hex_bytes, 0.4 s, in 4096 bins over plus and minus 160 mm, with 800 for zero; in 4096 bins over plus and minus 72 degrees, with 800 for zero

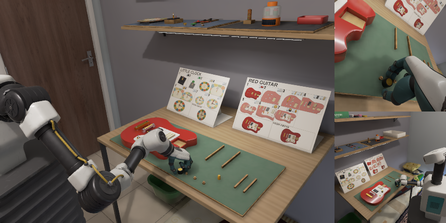R 3 697 915, 0 100 0, 89 0 45, 34, tips 15 22 124, 24 71 125, 6 71 125, -10 40 66, -22 39 60. Base. Camera 1504, -3 41 91, 100 8 0

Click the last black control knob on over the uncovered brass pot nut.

800800800800800800C958018218008007C48008007D0800800800800800800800800800800
